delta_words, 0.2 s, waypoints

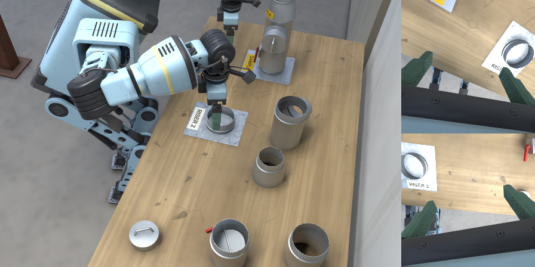R 42 846 808, 0 100 1, 5 1 -100, 110. L 104 925 1227, 0 100 0, -2 0 -100, 110. Base. Camera 1160, 0 76 65, 100 -1 0

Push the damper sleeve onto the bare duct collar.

R right 8 down 25 near 49 ccw 3 L right 0 B500500500
